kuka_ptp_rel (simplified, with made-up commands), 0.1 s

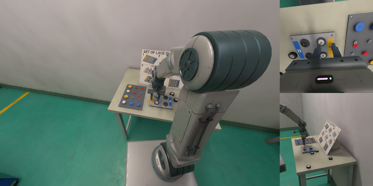R joints -8 8 -5 127 1 45 16, 422 21 49, 0 0 -100, 23 97 0, 36. Torso joints 422. Base. Camera 2 147 582, 67 -3 -74, -4 -100 0

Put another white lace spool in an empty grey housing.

PTP_REL {A1 -1.69, A2 1.53, A3 0.94, A4 -2.32, A5 -0.12, A6 0.78, A7 2.72}
